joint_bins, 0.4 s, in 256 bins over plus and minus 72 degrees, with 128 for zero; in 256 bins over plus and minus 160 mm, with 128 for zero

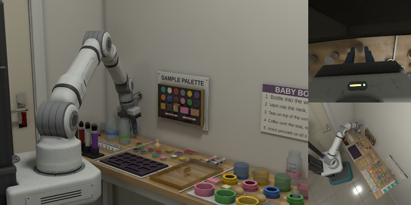R joints -45 53 78 -9 39 34, 563 470 36, 20 6 -98, 29 -96 0, 29. Torso joints 527. Base. Camera -371 -1378 613, 48 85 -21, 87 -50 0

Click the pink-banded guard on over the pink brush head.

128 129 128 128 127 128 68 128 128 128 128
